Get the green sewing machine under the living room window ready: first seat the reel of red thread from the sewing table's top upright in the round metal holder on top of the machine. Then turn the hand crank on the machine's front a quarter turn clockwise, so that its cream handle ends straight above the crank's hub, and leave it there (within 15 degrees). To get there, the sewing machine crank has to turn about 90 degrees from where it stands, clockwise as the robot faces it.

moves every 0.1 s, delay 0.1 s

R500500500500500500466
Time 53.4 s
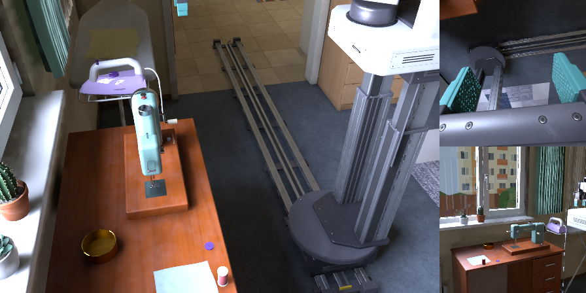C539 R459649649500600500479500598094e481600639

R501500493
R503500482
R506500467
R509500454
R510500446
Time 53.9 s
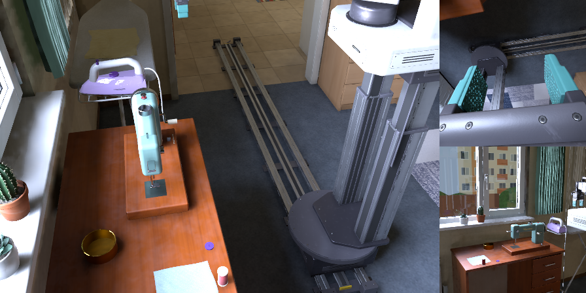C539 R460649640500600500479500598071e483600633

R510500443
R510500443
R511500444
R511500444
R510500444
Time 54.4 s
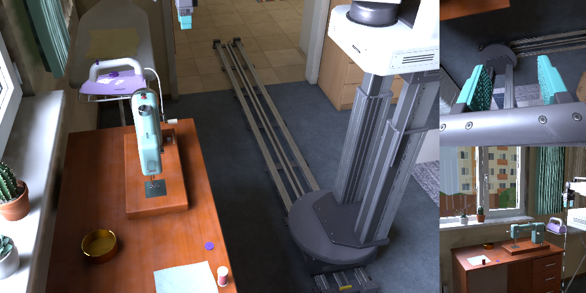C539 R466649611500600500479500598060e489600608

R510500443
R510500443
R510500443
R510500444
R510500444
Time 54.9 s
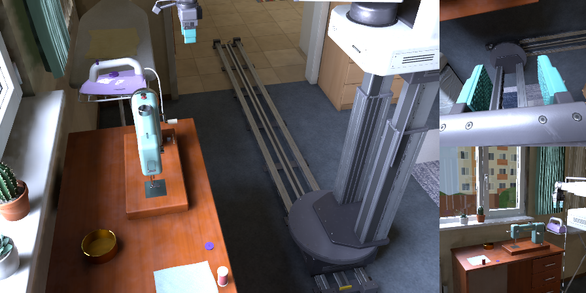C539 R471649582500600501479499598060e495600583

R510500444
R510500444
R510500444
R510500443
R510500443
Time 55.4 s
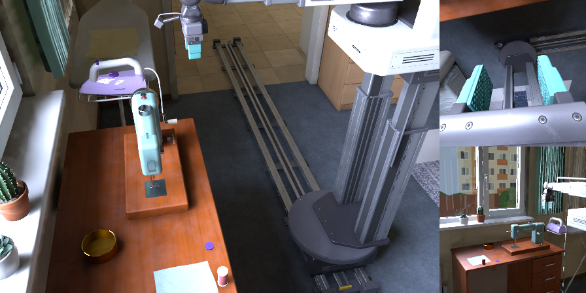C539 R476649554500600501479499598060e500600559

R510500444
R510500443
R510500443
R509500444
R509500444499501500500
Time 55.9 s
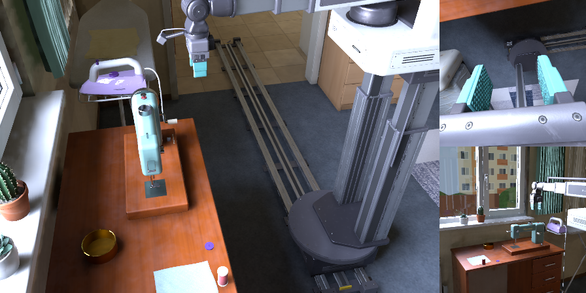C539 R481649525500600501479499598060e504600535

R510500443
R510500442
R510500443
R509500444
R509500443
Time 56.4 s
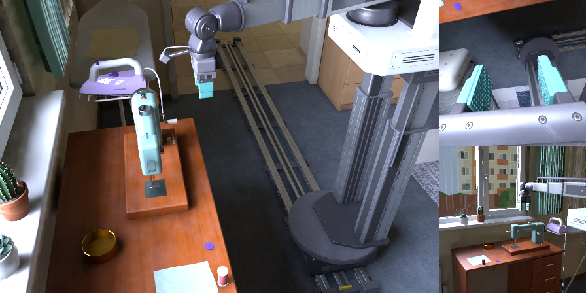C539 R486649496500600500480500598060e508600511

R510500443
R510500443
R510500443
R509500443
R510500442
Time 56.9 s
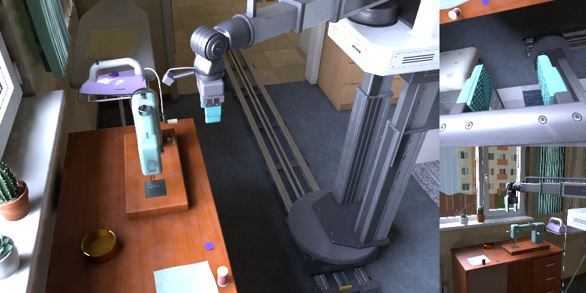C539 R491649467500600500480500598060e511600486

R510500442
R510500443
R510500444
R510500444
R510500444
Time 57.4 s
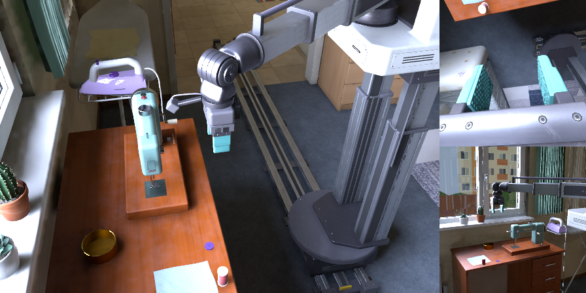C539 R497649438500600500480500598060e513600459

R509500449
R507500458
R505500470
R503500480
R502500489
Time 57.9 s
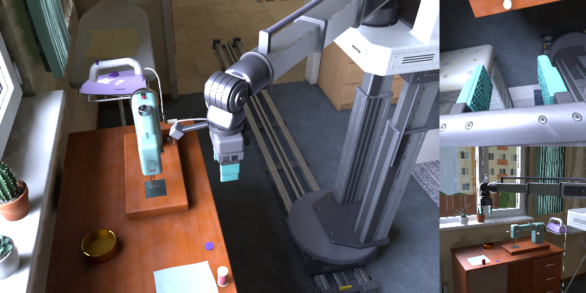C539 R500649416500600500480500598060e516600437

R501500495
hold
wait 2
R500501500
R500504500e500504500
R500508500e500508500
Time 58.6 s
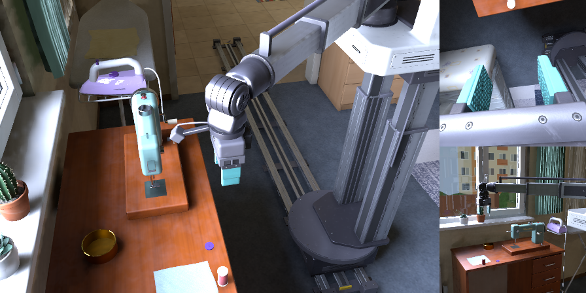C539 R501649414500600500480500598060e516600435

R500513500e500513500
R500517500e500517500
R500521500e500520500
R500525500e500522500
R500529500e500524500
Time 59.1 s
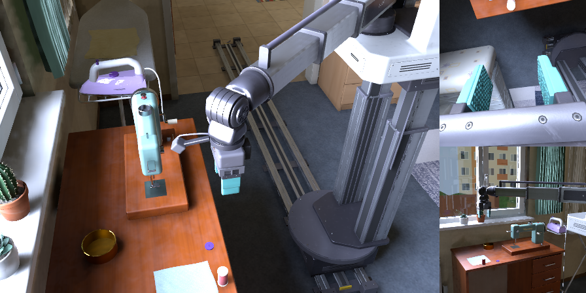C539 R501657414500600500480500598060e516607435

R500531500e500524500
R500531500e500523500
R500530500e500524500
R500531500e500524500
R500530500e500523500
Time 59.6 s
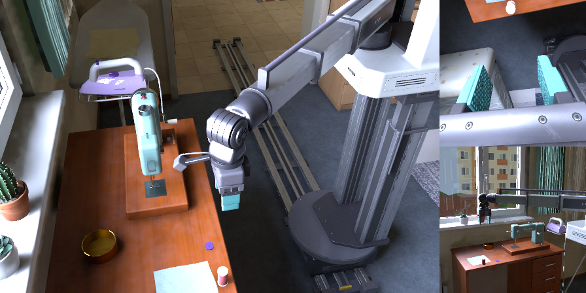C539 R501670414500600500480500598060e516620435

R500530500e500524500
R500530500e500524500
R500530500e500524500
R500530500e500524500
R500530500e500523500
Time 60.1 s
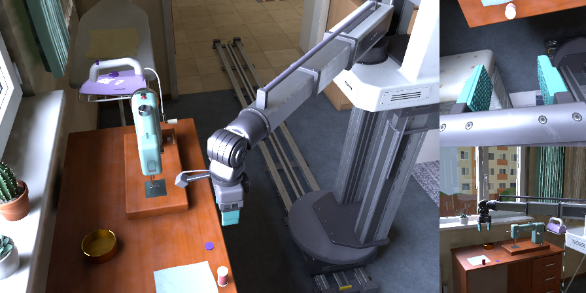C539 R501682414500600500480500598060e516632435

R500530500e500523500
R500530500e500524500
R500530500e500523500
R500530500e500523500
R500531500e500523500
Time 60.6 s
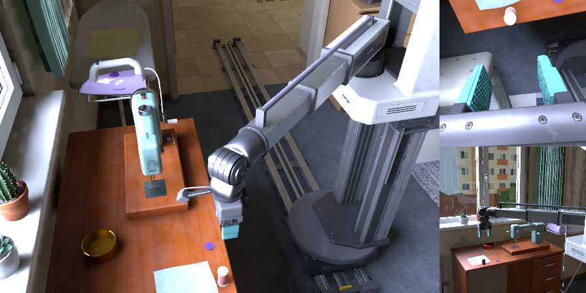C539 R501695414500600500480500598060e516645435

R500530500e500524500
R500531500e500523500
R500530500e500524500
R500531500e500523500
R500530500e500523500
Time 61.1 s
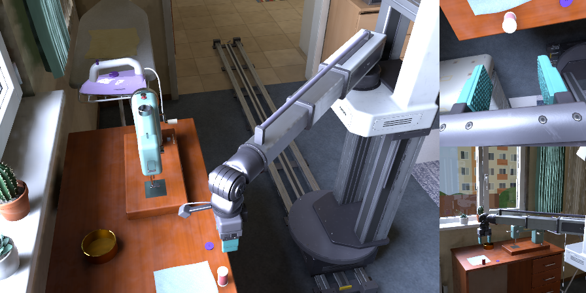C539 R501707414500600500480500598060e516657435

R500530500e500524500
R500530500e500523500
R500529500e500523500
R500527500e500523499
R500524500e500524499
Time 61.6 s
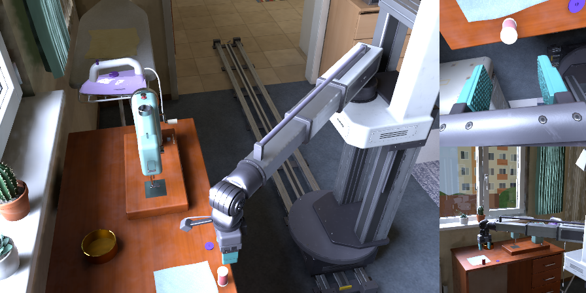C539 R501720414500600500480500598060e516670435

R500518500e500518500
R500512500e500512500
R500505500
hold
hold
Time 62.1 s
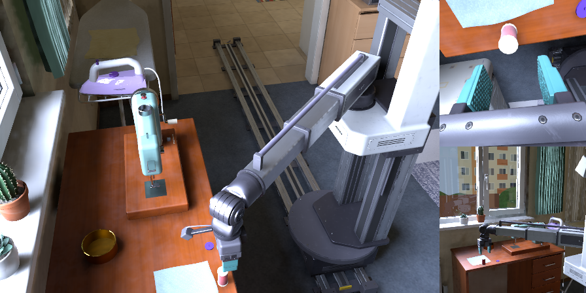C539 R501727414500600500480500598060e516678435

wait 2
R496501498
R493501495
R493500495
R495500496
hold
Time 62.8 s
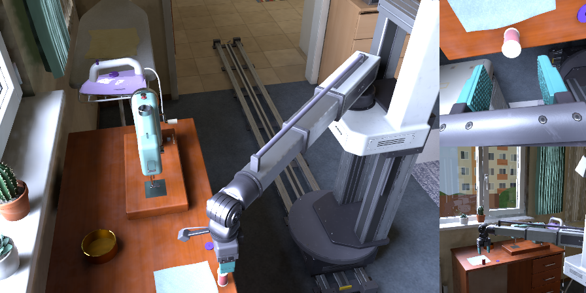C539 R499727413500600500480500598060e514678433

hold
hold
hold
R500505500e500504500
R500513500e500512500
R500521500e500520500
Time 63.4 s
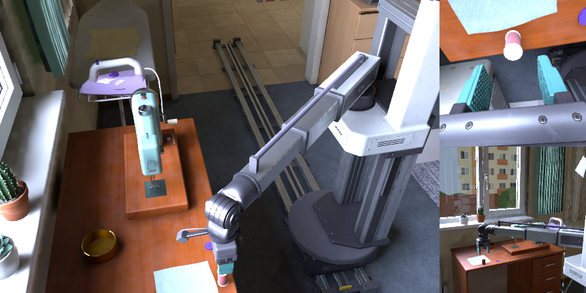C539 R498728413500600500480500598060e513679433

R500528500e500523500
R500531500e500524500
R500530500e500524500
R500529500e500523500
R500525500e500523500
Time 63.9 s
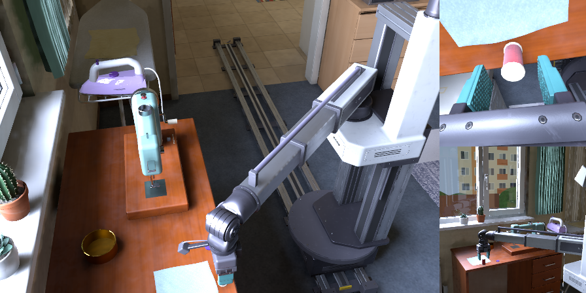C539 R498740413500600500480500598060e513690433

R500518500e500518500
hold
hold
hold
R500499500500500500463
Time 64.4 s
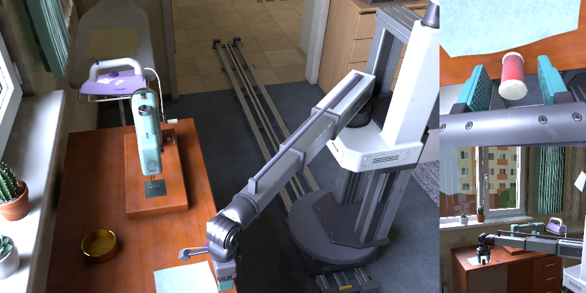C539 R498746413500600500480500598060e513697433

hold
hold
hold
hold
hold
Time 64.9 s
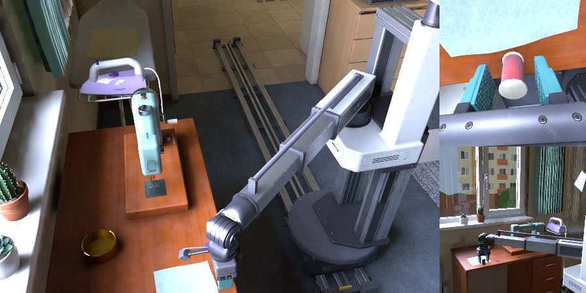C539 R498746413500600500480500598049e513697433

hold
hold
hold
hold
R500500500500500500496
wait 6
R500499500
R500496500
R500492500e500492500
